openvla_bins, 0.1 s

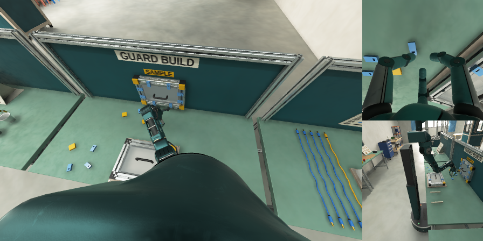R -167 18 878, 1 54 84, -12 84 -53, 37, tips 0 -27 152, 23 13 152, -24 14 153. Base. Camera 841, 0 -53 -85

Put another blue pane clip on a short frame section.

124 128 138 129 125 124 65 128 128 128 128 128 128 128 128 128 128 128 128
